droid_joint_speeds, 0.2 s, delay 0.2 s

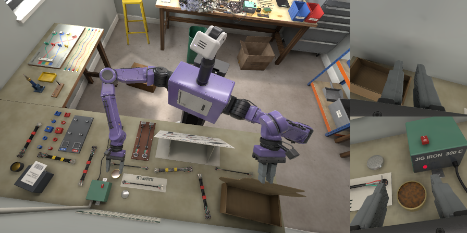R joints 105 61 51 106 21 25 68, 629 -255 61, 77 26 -57, 32 -95 0, 66. L joints 150 82 82 127 30 131 11, 422 385 439, 72 34 -60, 42 -91 0, 20. Torso joints 744. Base. Camera 656 87 1057, -45 -16 -88, -43 90 6

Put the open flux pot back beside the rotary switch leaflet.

[-0.22, -0.04, 0.12, -0.11, -0.20, -0.03, 0.14, 0.30, 0.00, 0.00, 0.00, 0.00, 0.00, 0.00, 0.00, 0.79, 0.000, 0.000, 0.000, 0.00]
